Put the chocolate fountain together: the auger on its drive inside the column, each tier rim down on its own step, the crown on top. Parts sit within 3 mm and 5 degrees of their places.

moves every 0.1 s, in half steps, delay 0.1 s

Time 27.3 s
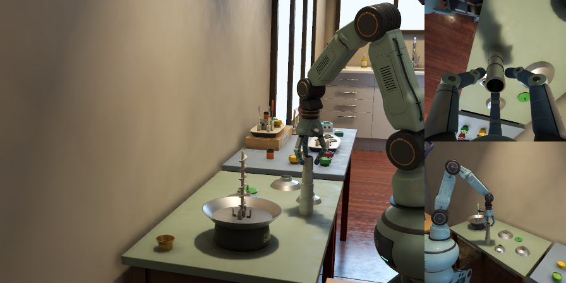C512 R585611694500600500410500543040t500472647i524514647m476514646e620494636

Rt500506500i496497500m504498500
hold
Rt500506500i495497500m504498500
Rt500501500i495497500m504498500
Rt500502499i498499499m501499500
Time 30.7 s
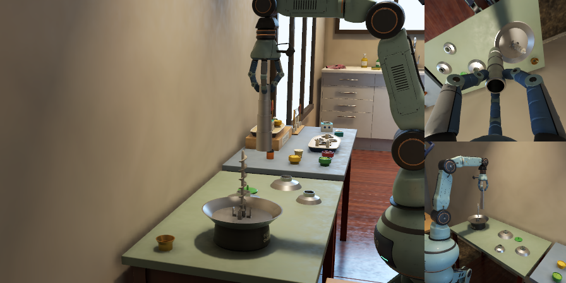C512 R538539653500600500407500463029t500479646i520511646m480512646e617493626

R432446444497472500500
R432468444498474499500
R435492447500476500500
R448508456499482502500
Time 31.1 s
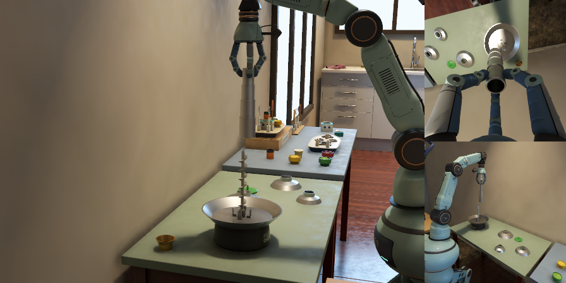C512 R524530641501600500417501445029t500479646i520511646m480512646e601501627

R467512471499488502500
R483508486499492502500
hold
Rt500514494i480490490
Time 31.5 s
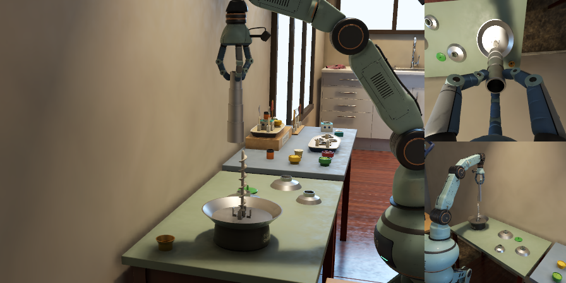C512 R517532635501600500422500437029t500479646i520511646m480512646e597503626

hold
hold
hold
R500498500
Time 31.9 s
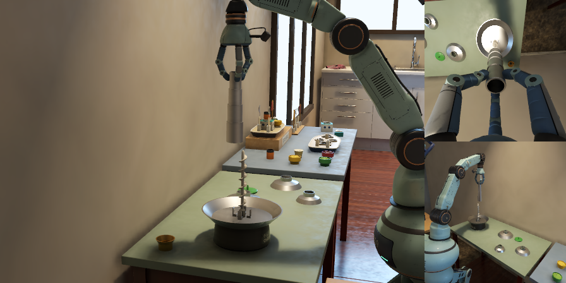C512 R518532635500600499422500438029t500479646i520511646m480512646e597503626

hold
hold
R507502498
R514508496
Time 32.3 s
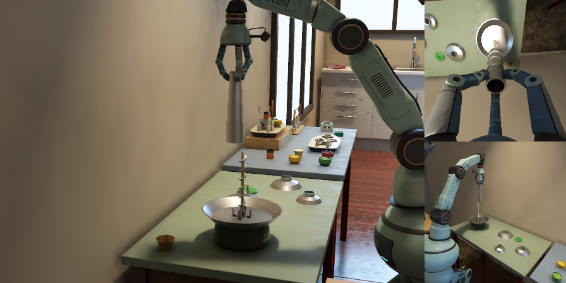C512 R518533635500600499422500438029t500479646i520511646m480512646e598503626

R519510493
R522510493
R522512493
R519518493
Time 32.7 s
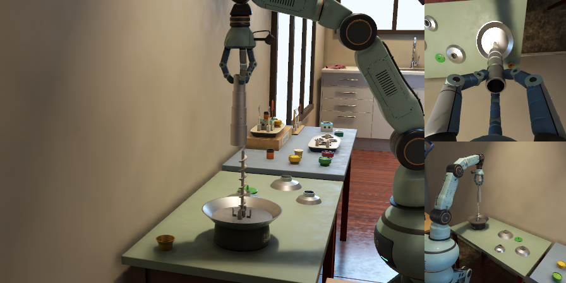C512 R522535634500600499422500438029t500479646i520511646m480512646e605499625

R511526496
R504532498
R501536498
R501538498
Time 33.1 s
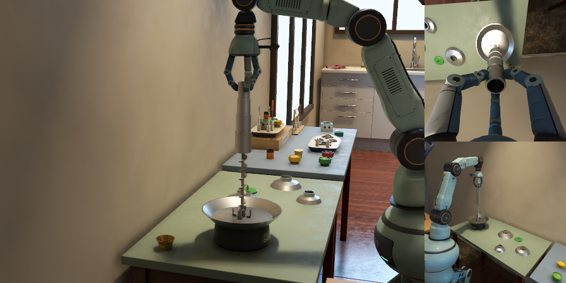C512 R524542633500600499422500438029t500479646i520511646m480512646e608497624

R500546500
R500558500
R500572500
R500582500
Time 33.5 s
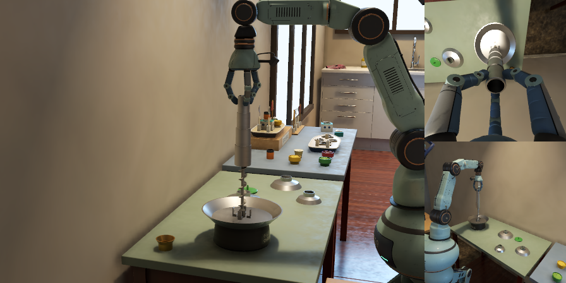C512 R524554633500600499422500437029t500479646i520512646m480512646e610496624

R500588500
R500586500
R502580501
R503568500
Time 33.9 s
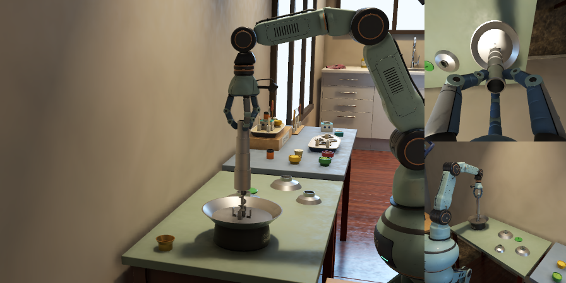C512 R523573633501600499422500437029t500479646i520512646m480512646e608497624

R500550500
R500538500
R500530500
R500528500
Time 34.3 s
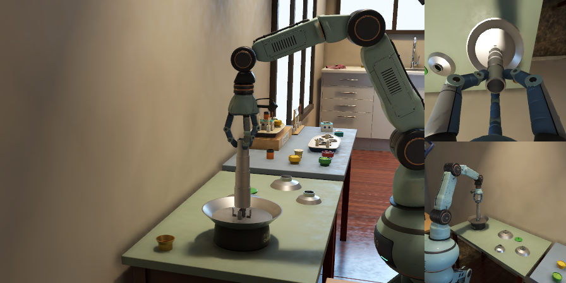C512 R523584633500600499422500437029t500479646i520512646m480512646e606498624

R502524501500502500500i480489489m519491490
R500520500
hold
hold
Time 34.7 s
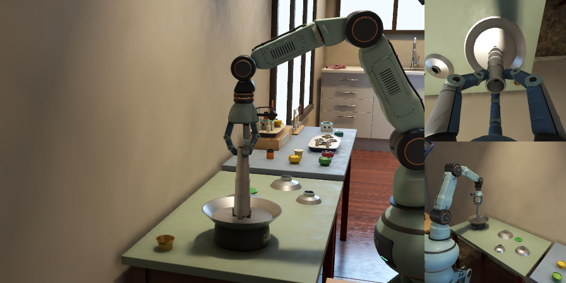C512 R523589633500600499422500438029t500479646i520511646m481512646e605499624

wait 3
R502502501t500507497i490494495m510495496
Rt500501500i499500500m501500500
R500502500t500498500i502501500m498501500
Rt500496500i503502500m496502500
Rt500493500i504502500m495502500
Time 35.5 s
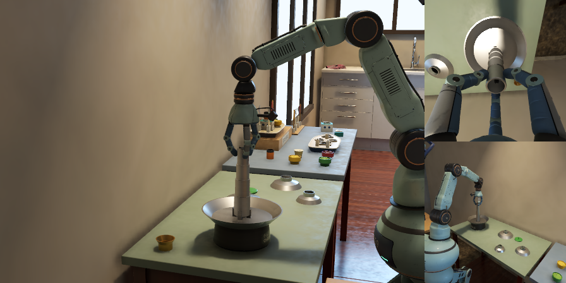C512 R524589633500600499422500438033t500477646i522513647m479513646e605499624

Ri504502500m495502500
Rt500497500i502501500m498500500
hold
hold
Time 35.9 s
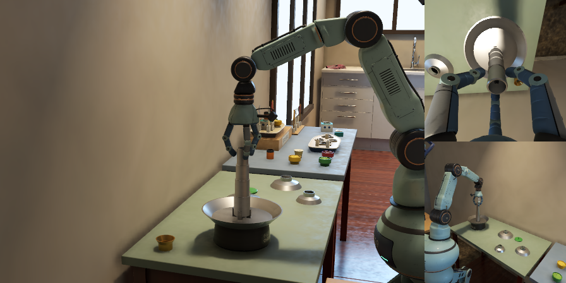C512 R524590633500600499422500438042t500471646i526515647m475515646e605499624

hold
R500492500
R500478500
R499464502502500501500m500500501
R495452506502500504500
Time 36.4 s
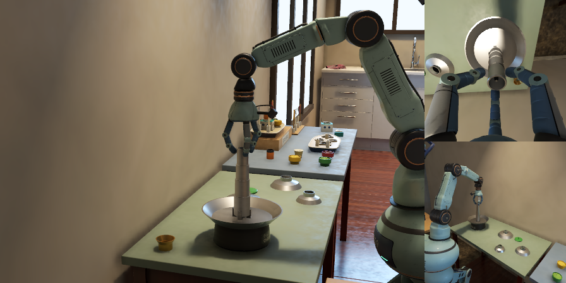C512 R524585633500600500422500438042t500471646i526515647m475515646e607498624

R490452512502500513500t500487500i510506500m489506500
R483466523503502524500t500484500i513508500m487508500
R478478529507504532500
R473484532510504535500t500495500
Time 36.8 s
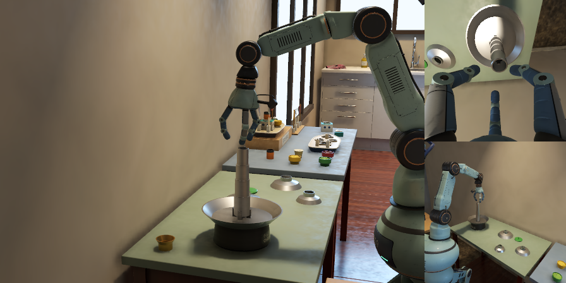C512 R519577637484599503422489439069t500457647i536521647m464521647e613495624

R472486536511504536500
R475488542511504536500
R481492550511506536500
R489498556513506534500
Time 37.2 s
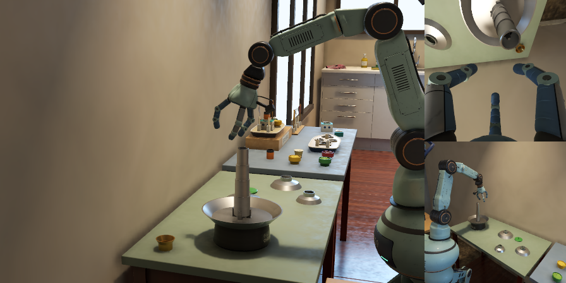C512 R513574647458590511425472440073t500456647i538522647m462522647e621492623

R502510559514508533500
R515520566515510534500
R524528570517510533500
R528530572518512531500
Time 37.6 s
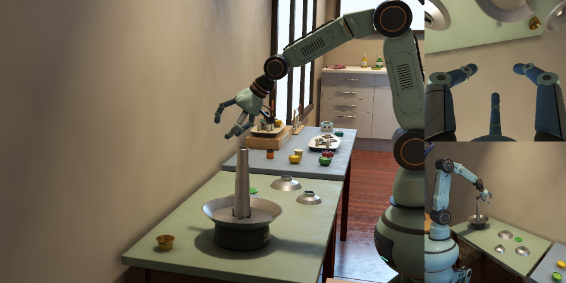C512 R514578661438575522430460441073t500456647i539522647m462522647e626491622

R530534576519512530500
R533536584520512525500
R537540592515514516500
R534544595512516505500
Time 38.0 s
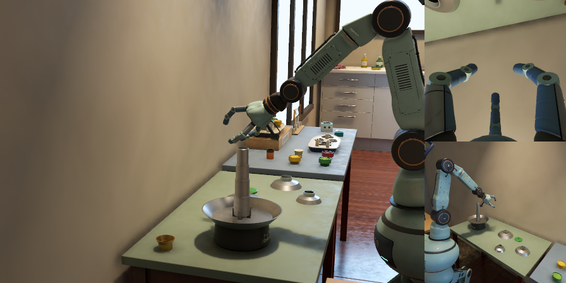C512 R520585679428559537433454442073t500456647i539522647m462522647e623492625

R531548590505518494500
R526552583496518483500
R520550569488518477500
R516546558482516472500
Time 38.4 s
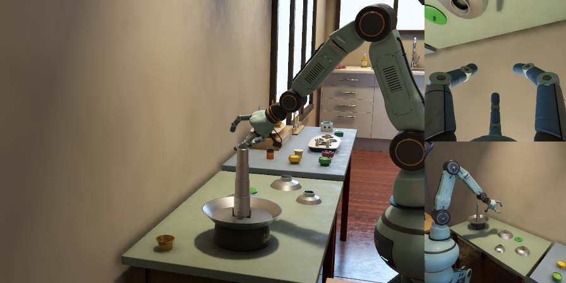C512 R526596697440566545421461452073t500456647i539522647m462522647e614495632

R512544550479514472500
R512544547478512473500
R510546543478512473500
R507548538477512472500
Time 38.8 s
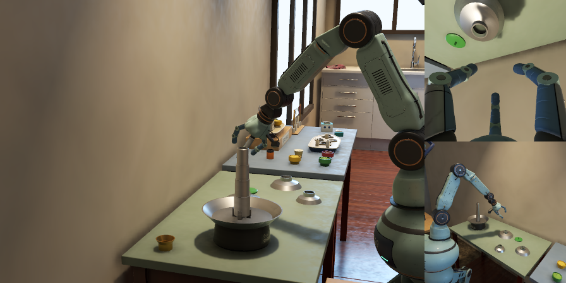C512 R528606707460584537410472465073t500456647i539522647m462522647e606500640

R506552536475510474500
R504554535474508475500
R504554532474508475500
R501556530474508475500
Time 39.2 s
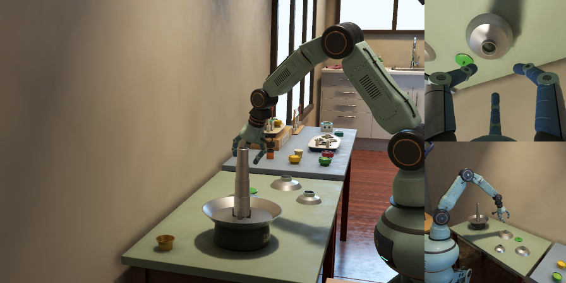C512 R530619714481596522404486476073t500456647i539522647m462522647e595510652

R501556527474506478500
R500556524473506479500
R500546518477504483500
R500532513485502490500
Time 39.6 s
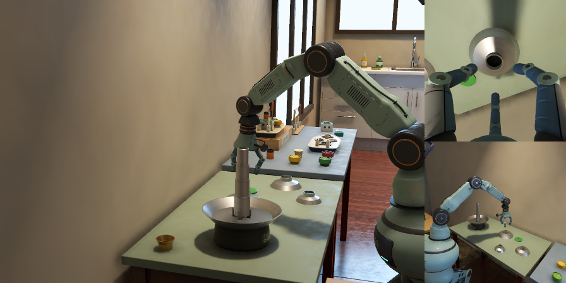C512 R530630719497600504402498482073t500456647i539522647m462522647e587525664

R500518506491502495500
hold
R500502500
hold
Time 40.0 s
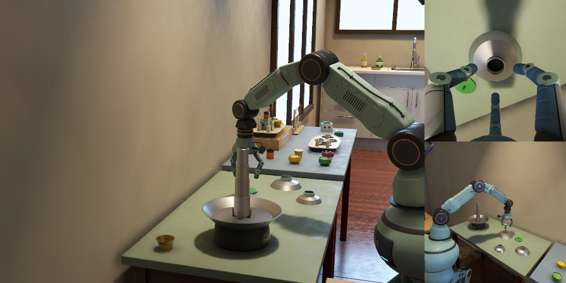C512 R530633720500600500402500483073t500456647i539522647m462522647e585528667

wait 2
R499510502t500502500i498499500m502498500
R499522502t500506499i493496499m507496499
R500538503t500502500i498499500m502499500
R502548501t500506499i492495498m508496498
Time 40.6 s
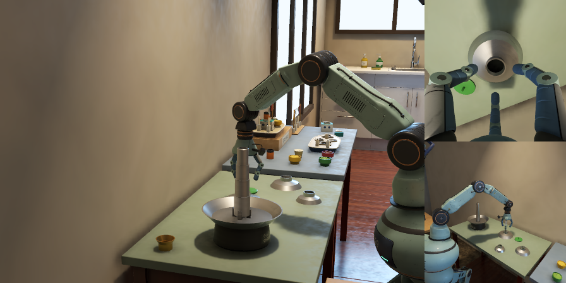C512 R530636720500600500402500483065t500459646i535520646m465520646e584531668

R502548501t500502500i497498500m503498500
R500540500t500506499i492495498m508495498
R500532500t500499501i503502501m497502501
R500522500t500498501
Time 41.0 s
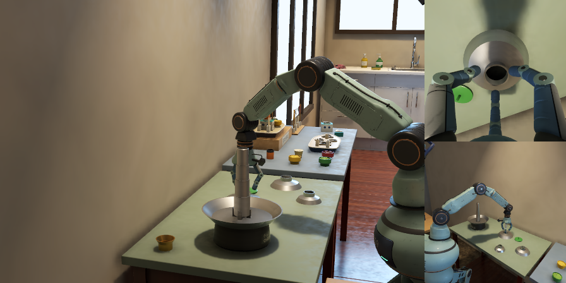C512 R530646720500600500402500483053t500464646i529517645m471517645e582535670

R500512500m495503501
hold
hold
Rt500505500i496498500m504497500
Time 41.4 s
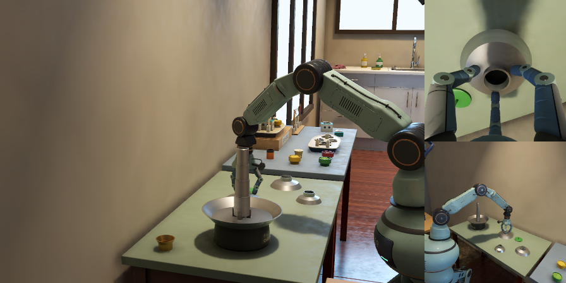C512 R530648720500600500402500483062t500461647i534520646m466520646e582536670

hold
Rt500505500i496497500
Rt500505500i496497500m504498500
Rt500505500i496498500m504498500
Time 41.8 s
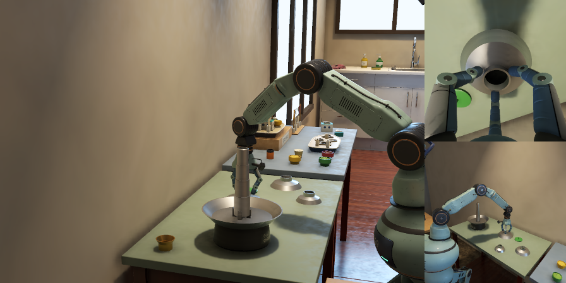C512 R530648720500600500402500483052t500467647i530517647m470517646e582536670

Rt500505500i500501500m504498500
Rt500501500i499499500m501500500
Rt500505498i493496498m506497498
Rt500509497i487492496m511493496
Rt500511496i484491494m515491494
Rm514492495
hold
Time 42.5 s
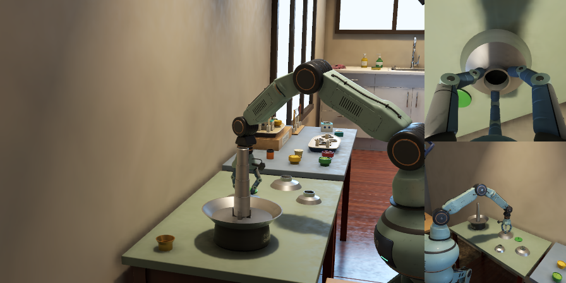C512 R530648720500600500402500482046t500471646i528516646m472516646e582536670

hold
R500488500
R500474497
R499456492500496500500
R499440483501492498500
